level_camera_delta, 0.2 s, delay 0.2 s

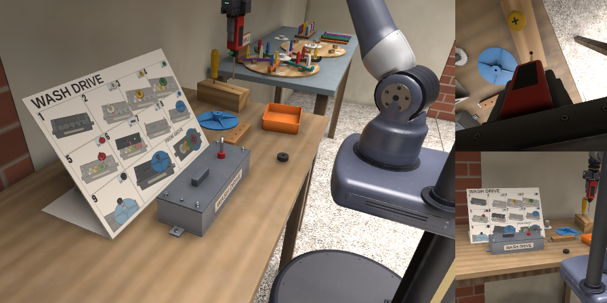R 35 238 1161, 0 100 0, 56 0 83, 42. Base. Camera 493, 2 51 86, 100 -4 0

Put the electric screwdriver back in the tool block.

R500521499500500500490 B500500500
